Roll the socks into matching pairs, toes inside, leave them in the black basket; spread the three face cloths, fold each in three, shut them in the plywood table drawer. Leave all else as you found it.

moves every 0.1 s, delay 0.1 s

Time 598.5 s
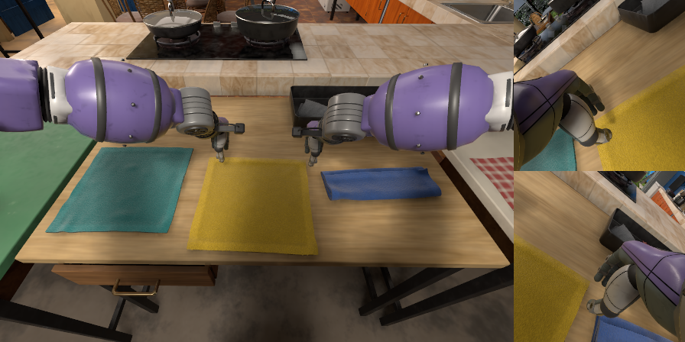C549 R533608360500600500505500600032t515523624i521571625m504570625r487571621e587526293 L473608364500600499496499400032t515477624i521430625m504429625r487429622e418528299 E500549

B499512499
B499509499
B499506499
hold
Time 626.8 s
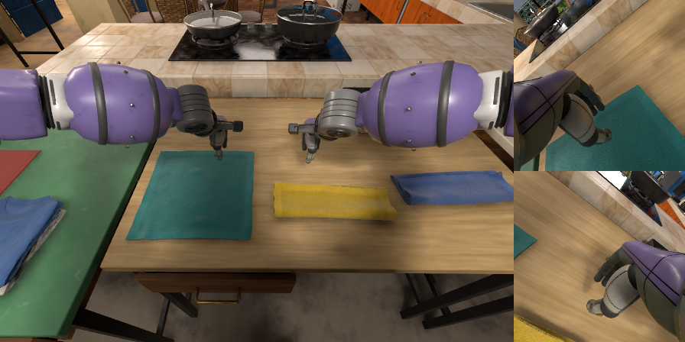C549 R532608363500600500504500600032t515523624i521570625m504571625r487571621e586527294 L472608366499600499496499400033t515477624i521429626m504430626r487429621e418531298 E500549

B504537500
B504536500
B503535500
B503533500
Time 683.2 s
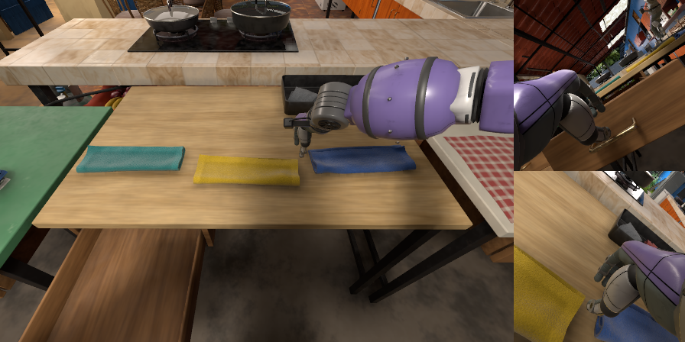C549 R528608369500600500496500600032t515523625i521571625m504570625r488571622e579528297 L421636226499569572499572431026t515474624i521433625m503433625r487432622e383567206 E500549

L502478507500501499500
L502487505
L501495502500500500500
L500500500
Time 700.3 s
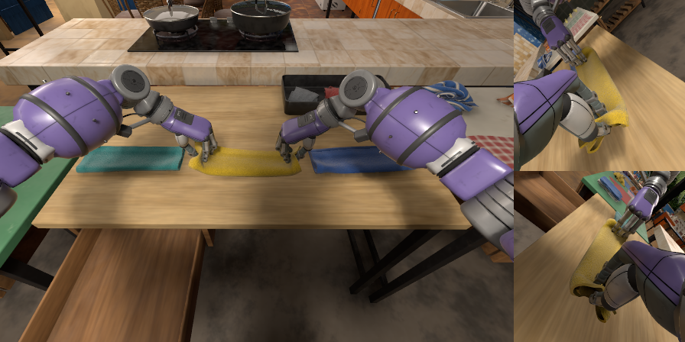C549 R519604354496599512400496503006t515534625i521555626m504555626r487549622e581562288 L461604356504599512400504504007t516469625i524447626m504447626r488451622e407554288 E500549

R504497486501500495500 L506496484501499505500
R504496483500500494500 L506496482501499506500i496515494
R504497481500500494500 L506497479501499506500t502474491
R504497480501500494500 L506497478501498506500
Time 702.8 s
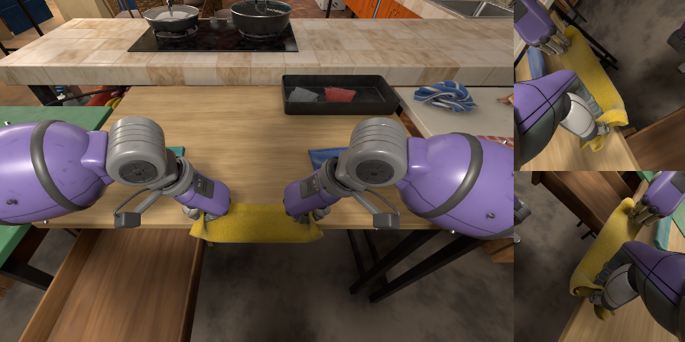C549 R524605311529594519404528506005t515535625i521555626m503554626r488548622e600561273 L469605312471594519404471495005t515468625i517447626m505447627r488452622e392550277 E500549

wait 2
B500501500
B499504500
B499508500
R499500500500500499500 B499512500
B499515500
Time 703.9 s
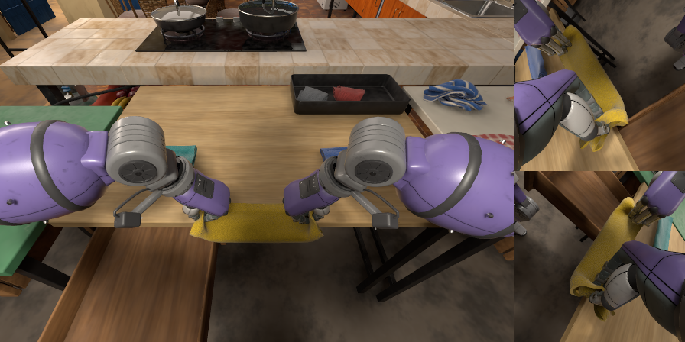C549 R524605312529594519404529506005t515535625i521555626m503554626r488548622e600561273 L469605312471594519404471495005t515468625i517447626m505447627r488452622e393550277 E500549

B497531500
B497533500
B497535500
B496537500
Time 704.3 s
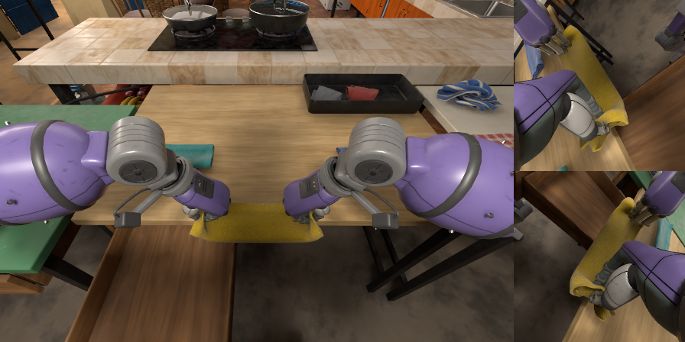C549 R524605312529594519404529506005t515535625i521555626m503554626r488548622e601561273 L469605312471594519404471495005t515468625i517447626m505447627r488452622e394550277 E500549

R500500500 B496537500
B496537500
B496538500
B497537501
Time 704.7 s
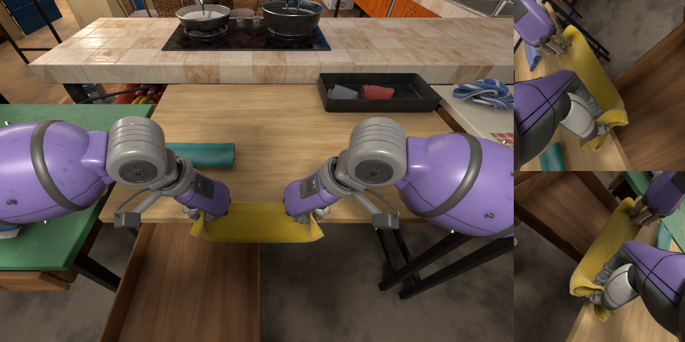C549 R524605311529594519404529506005t515535625i521555626m503554626r488548622e601561273 L469605312471594519404471495005t515468625i517447626m505447627r488452622e394550277 E500549

B497536500
B496536500
B496533500
B497531500
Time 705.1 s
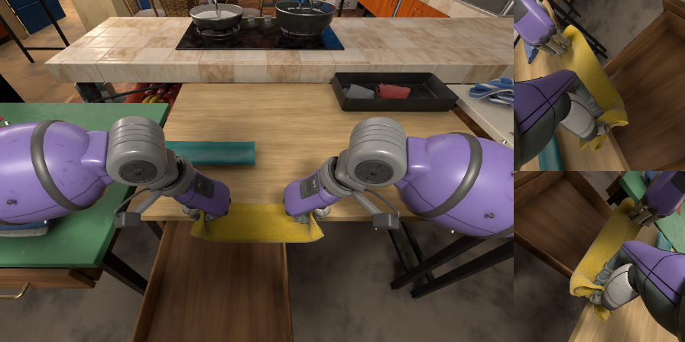C549 R524605311530594519404529506005t515535625i521555626m503554626r488548622e601561273 L469605312471594519404471495005t515468625i517447626m505447627r488452622e394550277 E500549

B497529500
B498526500
B498523500
B498520500
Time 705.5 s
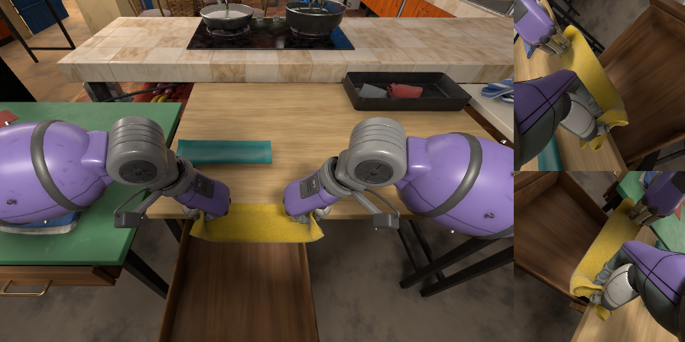C549 R524605311530594519404529506005t515535625i521555626m503554626r488548622e601561273 L469605312471594519404471495005t515468625i517447626m505447627r488452622e393550277 E500549

B498516500
B499512500
B499508500
hold
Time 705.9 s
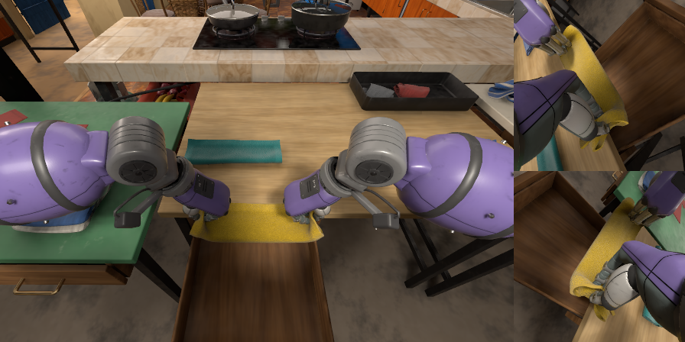C549 R525605311530594519404529507005t515535625i521555626m503554626r488548622e600561273 L469605312471594519404471495005t515468625i517447626m505447627r488452622e393550277 E500549

hold
hold
hold
hold
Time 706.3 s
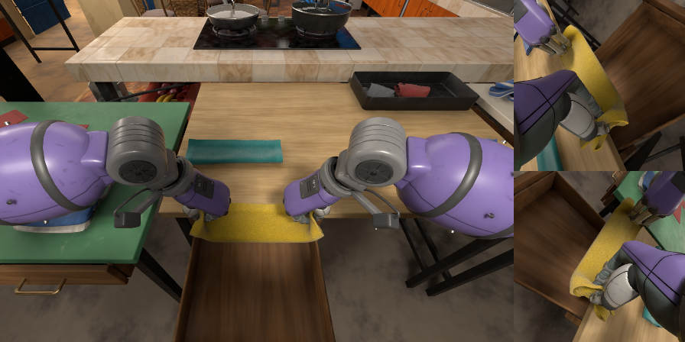C549 R524605311529594519404529506005t515535625i521555626m503554626r488548622e599561273 L469605312471594519404471495005t515468625i517447626m505447627r488452622e392550277 E500549

R500500500 L500500500500500500500
R500500500 L500500500 E500510
E500532
E500557
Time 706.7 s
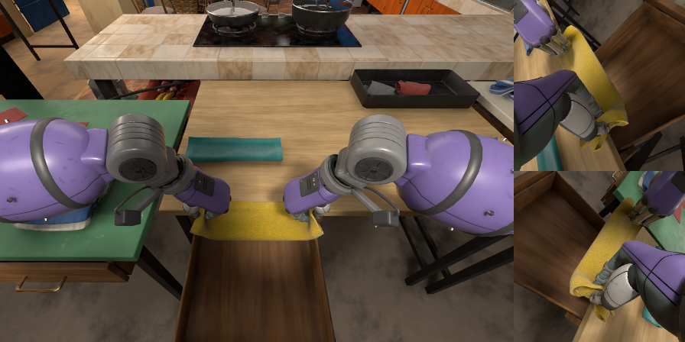C550 R524604312530594519404529506005t515535625i521555626m503554626r488548622e599560273 L469604312471594519404472495005t515468625i517447626m505447627r488452622e392550277 E500550

E500568
E500555
hold
hold
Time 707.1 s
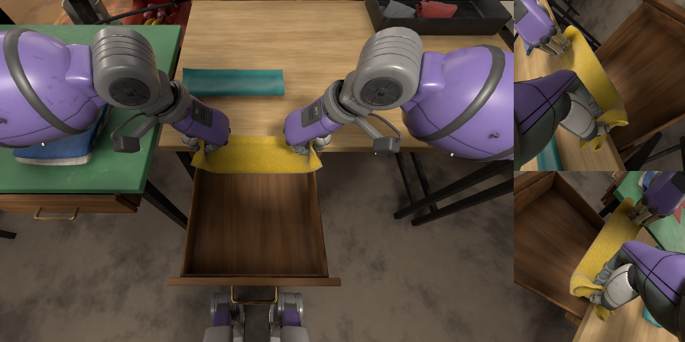C565 R524600316530594519404529506005t515535625i521555626m503554626r488548622e599557277 L469600316471594519404472495005t515468625i517447626m505447627r488452622e392546280 E500564

hold
hold
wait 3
R500502500 L499502500
R500504499 L499504499500500501500
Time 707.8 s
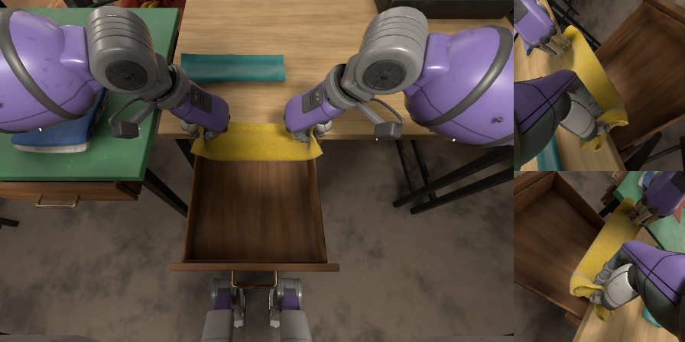C566 R524600316530594519404529506005t515535625i521555626m503554626r488548622e599556278 L469600316471594519404472495005t515468625i517447626m505447627r488452622e392546281 E500566

R499505498500500499500 L499505499
R499506499501500499500 L500505499501500501500
R499506499501500499500 L500506499501499502500
R499506498 L500506498
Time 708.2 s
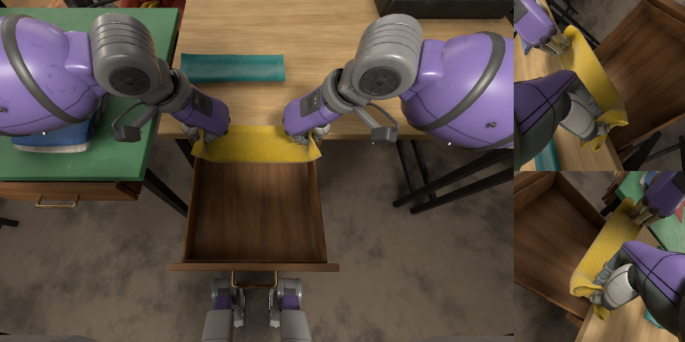C566 R524602316530593520405530507005t515535625i521555626m503554625r488548622e599557277 L469602316470593520405471494005t515468625i517447626m505447627r488452622e392547281 E500566

R499505499500500499500 L499506498
R499505499501500498500 L499506498500500501500m500510495
R499506499 L499506499
R499506499 L500506499501500501500
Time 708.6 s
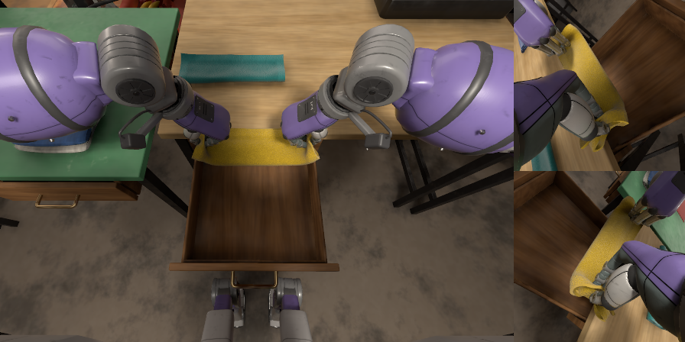C566 R523604315532593520405531507005t515535625i521555626m503554625r488548622e598558278 L469604315469593520405469494005t515468625i517447626m505447627r488453622e392548280 E500566

R500506499500500499500 L500505499501500501500
R500506498 L500505499501500502500
R499506499501500499500 L500505499
R499505499501501499500 L500505499500499501500
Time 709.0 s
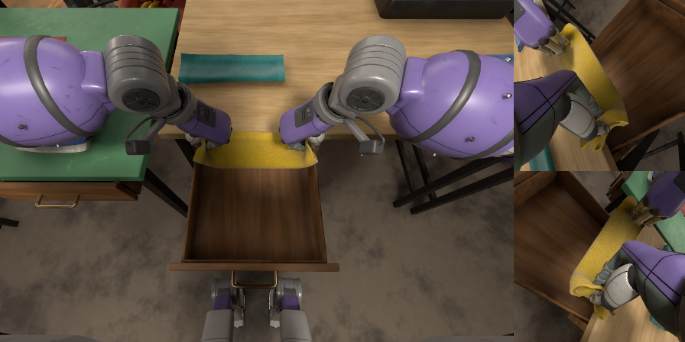C566 R523607314533592520405532507005t515535625i521555626m503554625r488548622e598560277 L469607315467592521406468493005t515468625i517447626m505447627r488453622e393549281 E500566

R500505499 L499506499500499501500
R500506499500500499500 L499506499
R499506499500500498500 L500506499501500501500
R499506499 L500506499
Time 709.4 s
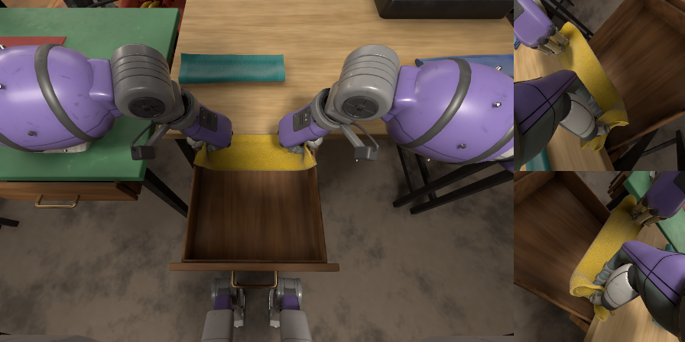C566 R523609314534592521406533508005t515535625i521554626m503554625r488548622e597561277 L469609314466592521406467492005t515468625i517447626m505448627r488453622e393550280 E500566

R500506500501500499500 L500506499500499501500
R500506500501500499500 L500506500500499502500
R500505500 L500505500
R500505500501500499500 L499505499501500501500
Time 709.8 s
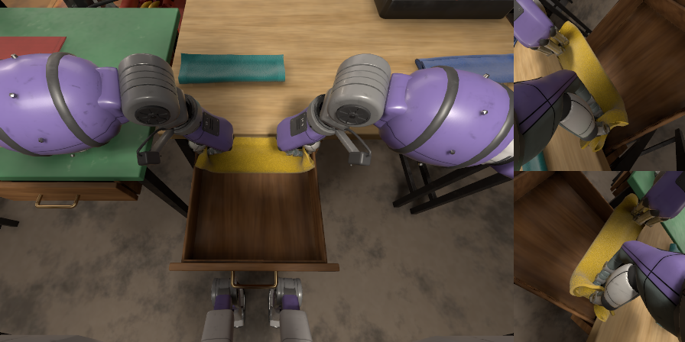C566 R522612314536591522407535508005t515535625i521554626m503554625r488548622e596562277 L469612314464591521407465492005t515468625i517448626m505448627r488453622e394552281 E500566

R500505499 L499506499501500501500
R500506499500500499500 L500506500
R500506500 L500506500
R500506500501500499500 L500506500500500501500
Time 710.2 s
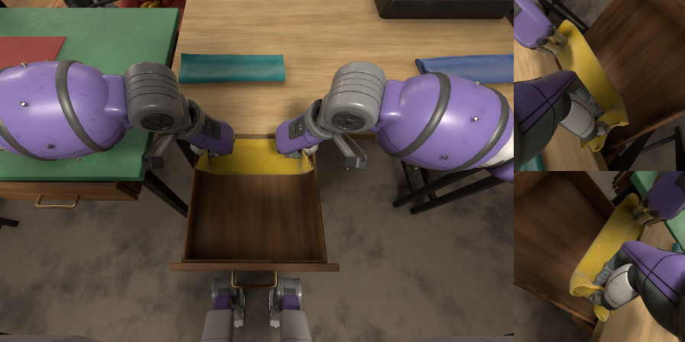C566 R522614314536590522407536508005t515535625i521554626m503554625r488548622e596563277 L469614314463590522407464491005t515468625i517448626m505448627r488453622e395553280 E500566

R500506500 L500506500
R500506500 L500505500501499501500
R500505500 L500505500
R500505500 L500506500
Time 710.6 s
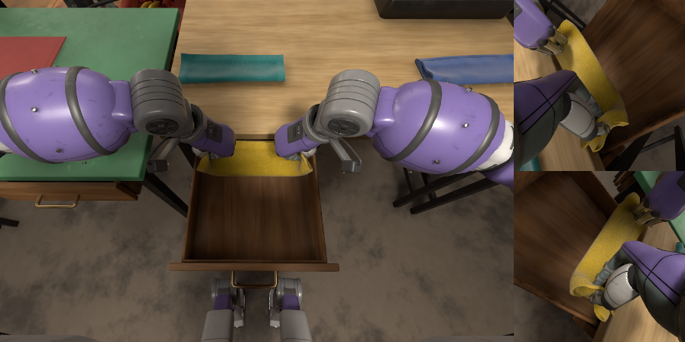C566 R522617314537590523407536508005t515535625i521554626m503554625r488548622e595564276 L469617314462590522407463491005t515468625i517448626m505448627r488453622e395554280 E500566

R500506500500501499500 L499506500
R500506500 L499506500501500501500
R500506500501500499500 L500506500
R500506500 L500505500
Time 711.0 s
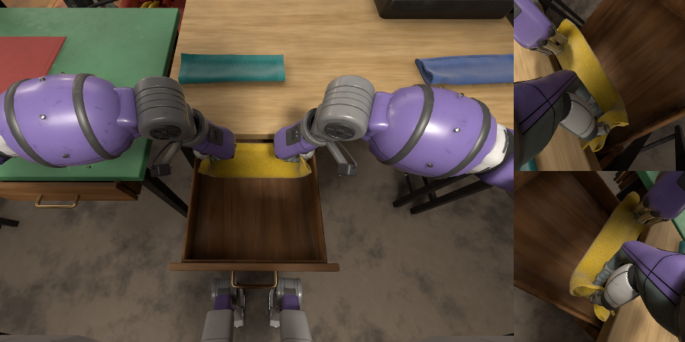C566 R522619314538590523407537509005t515535625i521554626m503554625r488548622e594565276 L469619314461589523408463490005t515468625i517448626m505448627r488453622e396555280 E500566

R500506500 L500505500
R500505500 L500506500
R500506500 L500506500
R500506500501500499500 L500506500501500501500
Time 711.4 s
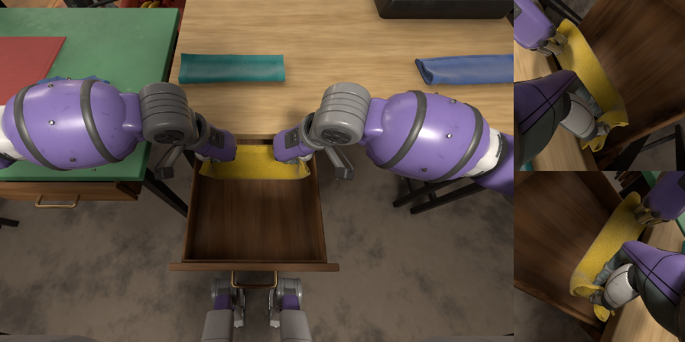C566 R522622314538589524408537509005t515535625i521554626m503554625r488548622e594567275 L469622314461589523408463490005t515468625i517448626m505448627r488453622e396557280 E500566

R500506500 L500506500
R501505500 L500506500
R500505500 L500505500
R500506500 L500505500
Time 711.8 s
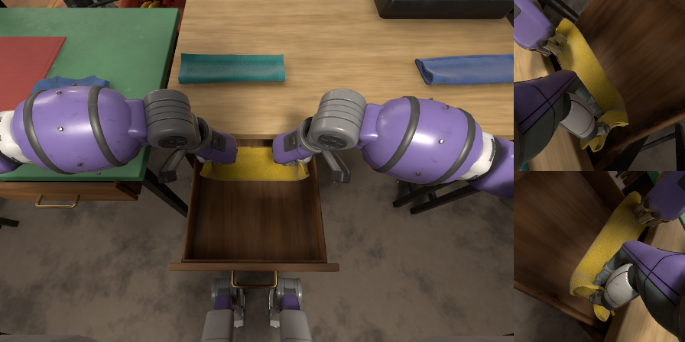C566 R522624314539589524408538510005t515535625i521554626m503554625r488548622e594568275 L469624314461589524408462490005t515468625i517448626m505448627r488453622e397558280 E500566

R500506501501501499500 L500506501501500501500
R500506501 L500506501
R500506500 L500506500
R500505500 L500505500
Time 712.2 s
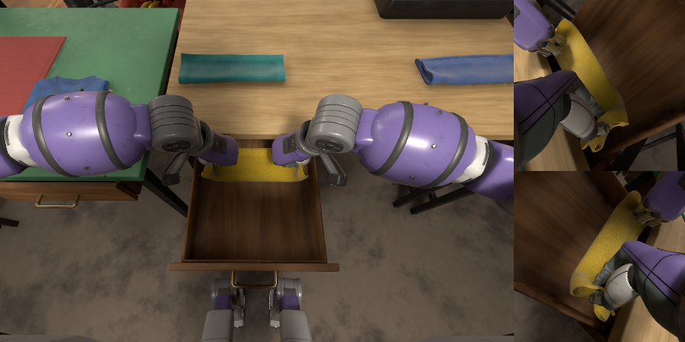C566 R522627314540588525408538511005t515535625i520554626m503554625r488548622e593569275 L469627314460588524408461490005t515468625i517448626m505448626r488453622e397559279 E500566

R500505500 L500505500501499501500
R500506500 L500506501e502500502
R501506501501500499500 L500506501
R501506501 L500505501t503474491
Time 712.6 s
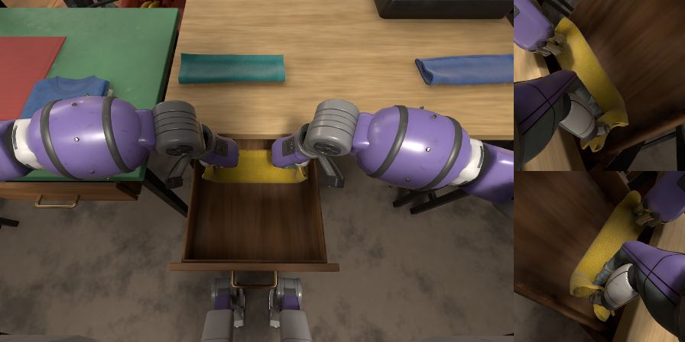C566 R522629314540588525408538511005t515535625i520554626m503554625r488548622e592570274 L469629314459588525409461488005t515468625i517448626m505448626r488453622e398560280 E500566

R500505501 L500505501
R500505501 L500506501
R500505502 L500506501501500500500
R500505503 L499505502
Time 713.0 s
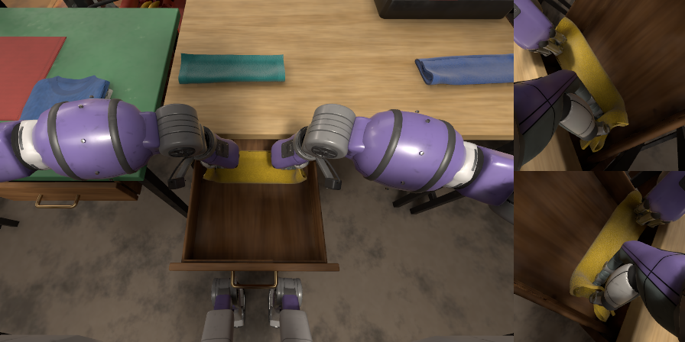C566 R522632315540588525409539511005t515535625i520554626m503554625r488548622e592571274 L469632315459588525409461488005t515468625i517448626m505448627r488453622e399561280 E500566

R500505503501500500500 L499504503
R500505503 L500505503
R501505503 L500505503
R500504503 L500504504
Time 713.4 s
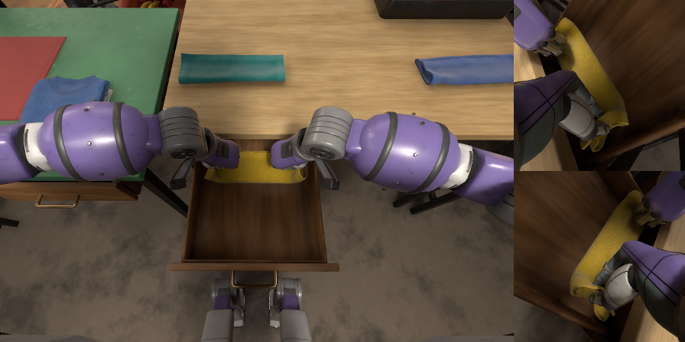C566 R522634316540588526408539511005t515535625i520554626m503554625r488548622e591571274 L469634316459588526409461488005t515468625i517448626m505448627r488453622e399562280 E500566

R500504503 L499504504
R500504504 L500504503501500500500
R501505504501500500500 L500504503
R501504504 L500505504
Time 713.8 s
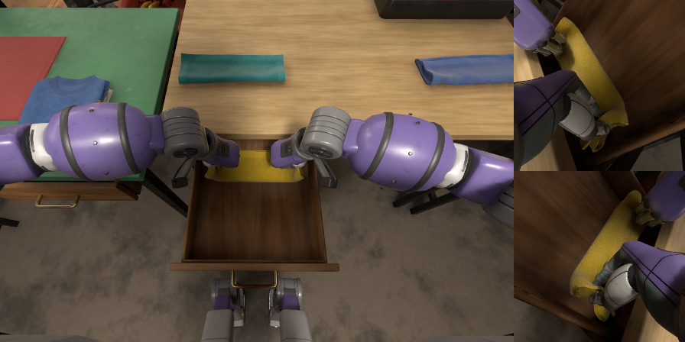C566 R522636317540588526408539511005t515535625i520554626m503554625r488548622e590572274 L469636317459588526409461488005t515468625i517448626m505448627r488453622e400562280 E500566

R500504503 L500505504
R500504504 L499504504m500510495
R500505504 L499504504
R500504503 L500504504
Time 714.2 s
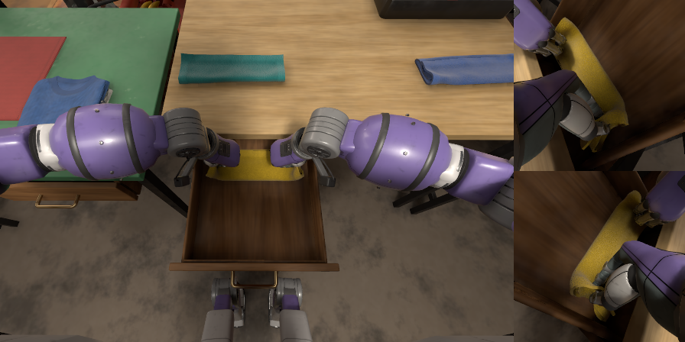C566 R522638319540588527408538511005t515535625i520554626m503554625r488548622e590572274 L469638319459587526409461488005t515468625i517448626m504448627r488453622e401563280 E500566

R500504503 L500504503
R500504504 L500504504
R500504504 L500504504
hold
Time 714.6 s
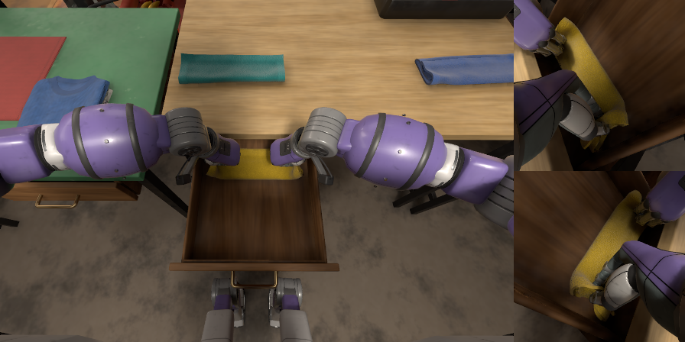C566 R522639321540588527408538512005t515535625i520554626m503554625r488548622e589573274 L469639321459587526409461488005t514468625i517448626m503448626r488453622e402564281 E500566

hold
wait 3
R501500501
hold
R501500500
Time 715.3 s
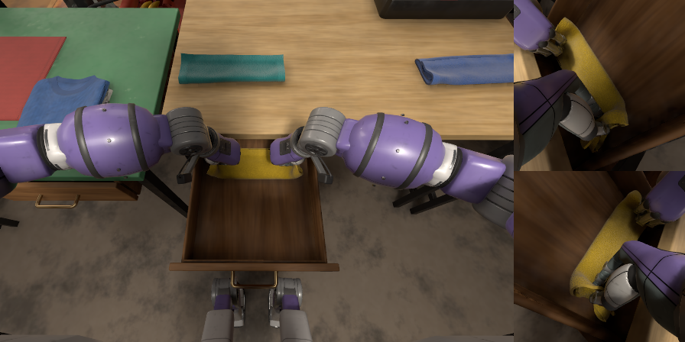C566 R522640321540588527408538511005t515535625i520554626m503554625r488548622e589573275 L469640321459587526409461488005t514468625i517448626m503448626r488453622e402564281 E500566

hold
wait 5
L499501501
R500501501 L499502501501500500500
R501502501 L499502501
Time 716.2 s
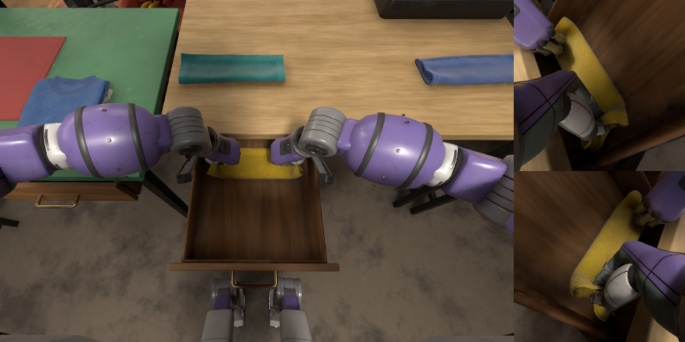C566 R522640322540588527408538512005t515535625i520554626m503554625r488548622e589573274 L469640322459587527409461488005t514468625i517448626m503448627r488453622e402564281 E500566

R501503501500499501500 L499503500500500499500
R501503500 L499503501500501498500
R501503500500500501500 L499503501
R501504501500500501500 L499504501500500499500
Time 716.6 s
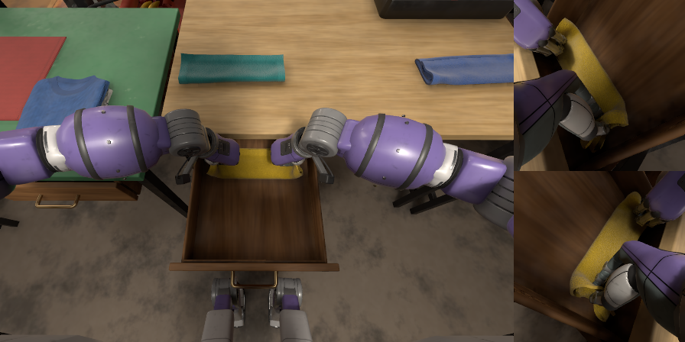C566 R522641322539588527408537511005t515535625i520554626m503554625r488548622e589573274 L469641322461588527408463489005t514468625i517448626m503448627r488453622e402564280 E500566

R501504501501499502500 L499504500500500499500
R501504500 L498504500500500498500
R501504500500500501500 L498504500
R500505500500500501500 L499505500501501499500
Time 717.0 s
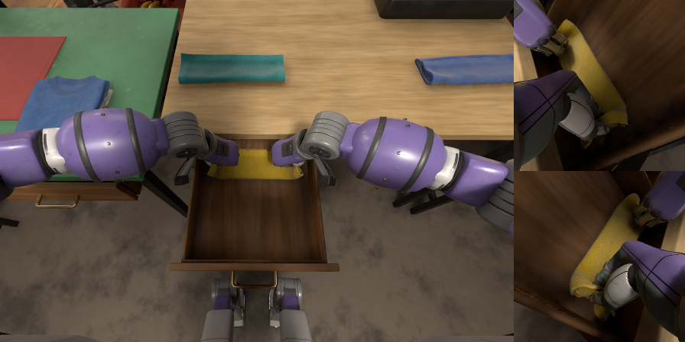C566 R522643322536589528407535510005t515535625i521554626m503554625r488548622e589573273 L468643322464589527407465489005t514468625i517448626m503448627r488453622e401565279 E500566

R501505500500500501500 L499505500501501499500
R501504500500500501500 L499504500500500499500
R501504500500500501500 L499504500
R501504500 L499504500500500499500
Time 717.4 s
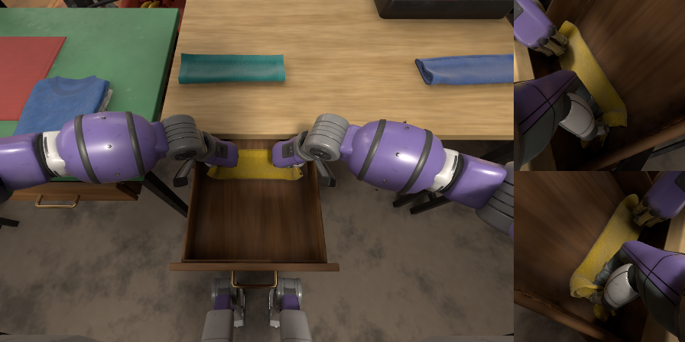C566 R522645322535589528406533510005t515535625i520554626m503554625r488548622e590574273 L468645322465589528406467489005t514468625i517448626m503448627r488453622e401565278 E500566

R501503500500499501500 L499503500
R500502500 L499502500
hold
hold
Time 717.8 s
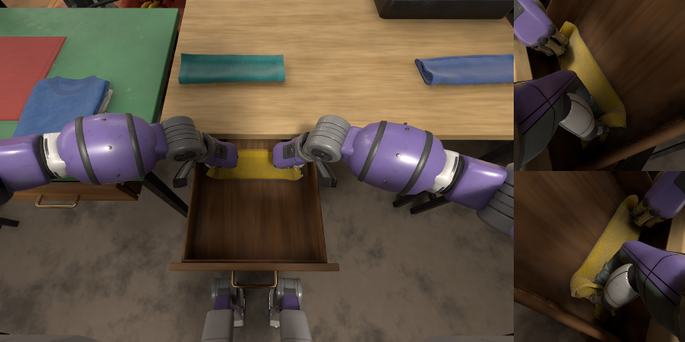C566 R522646322533590529406532509005t515535625i520554626m503554625r488548622e590574272 L468646322466590528406468489005t514468625i516448626m503447627r488453622e401566278 E500566

R500500500 L500500500
R500499500500501499500t502517494i500492497m501497498r499504500 Lt502481494i503511496m501505497r499495500
R500498500t501502498i500505499m501508500r499514501 L500499500t501496498i504496500m500492499r499486501
R500498500499500499500t500490500i500515500m501514500r499522500 L500498500499500501500t500507499i502489499m501487499r499478500
R500497500499500499500t500488500i500516500m501514500 L501497500t500510499i502483500m500483499r500483500
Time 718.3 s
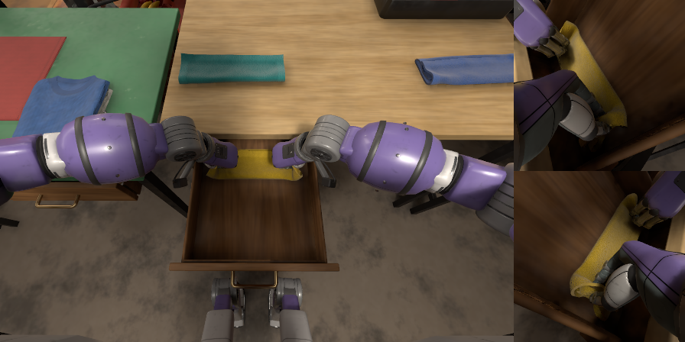C566 R522645322534590528406533510009t515534624i521557625m504559625r487557623e590574272 L468646322466590528406467489010t516468625i520444626m504443626r487443622e401565278 E500566

R499497500500501499500t500487500i500514500m500510500r501511499 L501497500t500511499i502483498m500488499r501489499
R499497500t500495500i500510500m500504500 L501496500500500501500t500506500i502485498
R499497500500500499500e500497504 L501496500t500501501m500499500
R499497500i501504500 L501497499500499501500t500499501i501494500
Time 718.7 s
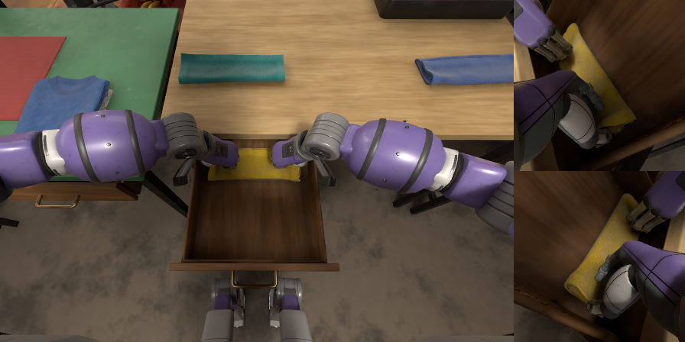C566 R522644322536589527407534511035t515522624i521573625m504571625r487571622e590574273 L468644322464589527407466490037t515479624i521426624m504429625r488429622e401565279 E500566

R499497500500500499500t500501500 L501498499t500492499i500500501m500501500r500503500
R499497500i501500500 L501498500t501484497i499507501m500503499
R499498500i500498500 L500498500t502478494i499513499m500505498
Ri499496500 L500499500500500501500t501484496m500505499r500502500
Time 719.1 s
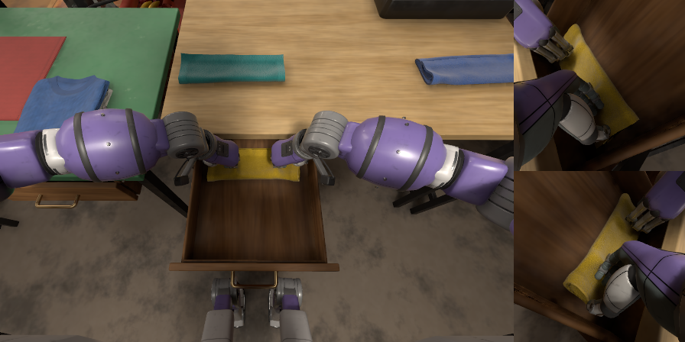C566 R522643322537589527407535510035t515523624i522575625m504571625r487572622e589573274 L469643322463589527407465489023t516467623i521428625m504431625r488431622e401565279 E500566

Lt499514503i500499501m500497501r500497500
hold
Ri500499500 Lm500496501
hold
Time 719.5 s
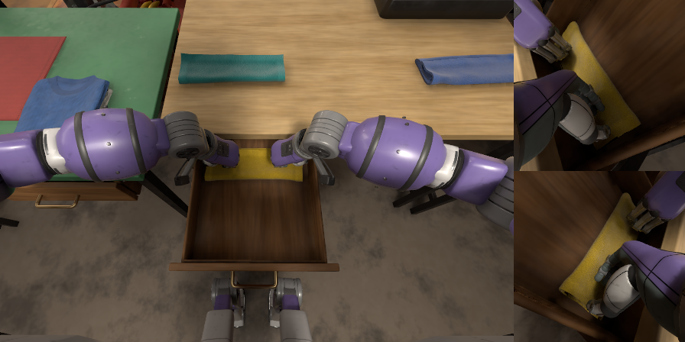C566 R522643322537589528407535510034t515523624i521571625m504571625r487572622e589573274 L469643322463589527407464489029t515474624i521430625m504430625r488429622e401565279 E500566

R500499499 L500499500
R500496499 L501495500
R499492499500501499500 L501491499
R499488499 L501489499
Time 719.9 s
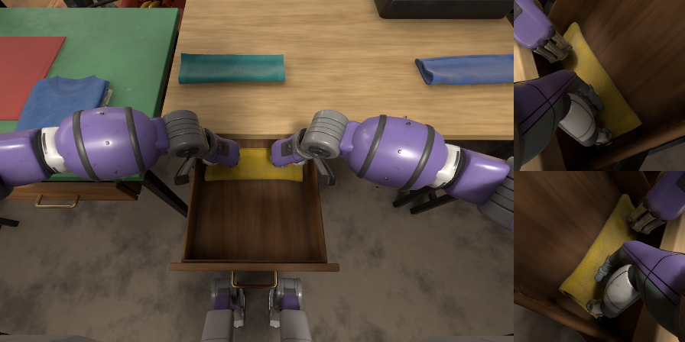C566 R522641322537589527407536511033t515523624i521571625m504571625r487572622e590573274 L469641321463589527407464489033t515477625i521430625m504429625r488428622e401564279 E500566

R499487498500500500500 L501487499
R500486498 L501485498
R499484498 L501484498500500499500
R500482497500500501500 L500483497500500498500e493489501
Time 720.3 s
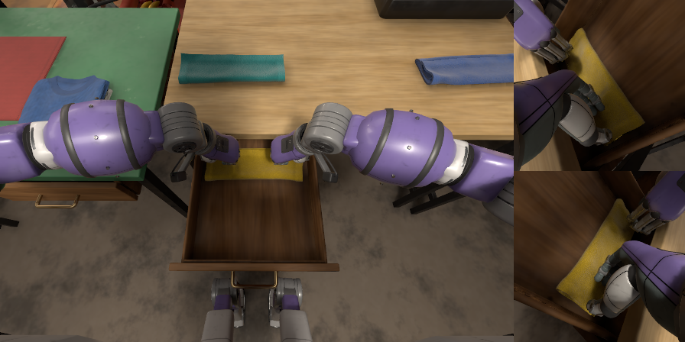C566 R521635321537589527407536511033t515523624i521571625m504571625r487572622e591571275 L469635321463589527407465489033t515477625i521430625m504429625r488428622e400562280 E500566

R501482496499499503500 L499482496499501497500
R502482495499499503500 L499481495499501497500
R502481495499499503500 L499481495499501497500
R501480495499499504500 L498481495499501497500
